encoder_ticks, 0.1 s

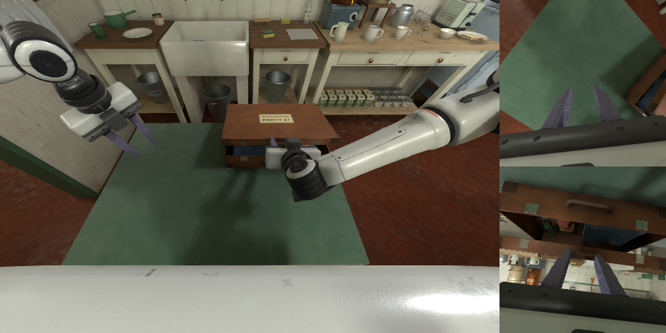R joints 95 26 -125 125 -165 84 121, 526 -104 156, 86 1 -50, -1 100 0, 50. L joints 120 61 -121 112 94 -74 97, 463 304 200, 17 0 -98, 75 -65 13, 45. Torso joints 402. Base. Head 0 55. Camera 143 0 560, 57 0 -82, 0 -100 0
3130,2345,621,3466,172,3002,3425,50,3411,2743,670,3322,3116,1208,3155,45,402,0,0,2048,2048,2674

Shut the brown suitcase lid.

3148,2326,596,3463,187,2997,3451,47,3411,2743,670,3323,3116,1208,3155,45,403,0,0,2048,2048,2673
